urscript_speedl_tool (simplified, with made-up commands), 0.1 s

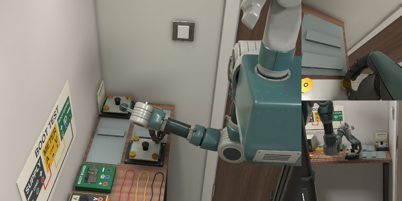R 27 1062 1114, 3 100 -1, 60 -2 80, 18, tips 7 30 123, 24 62 125, 8 64 125, -11 42 56, -22 42 51. Base. Camera 1108, 0 62 79, 100 0 0

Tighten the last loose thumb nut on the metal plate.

speedl(in_tool([-0.015, 0.005, -0.045, -0.01, -0.01, -0.41]), a=5)
rq_move(182)
set_thumb([0.019, -0.024, 0.005])
set_index([0.001, 0.029, 0.000])
set_middle([-0.007, 0.020, 0.000])
set_ring([0.007, -0.023, 0.023])
set_little([-0.006, -0.010, 0.022])
set_base([0.000, 0.000, 0.00])
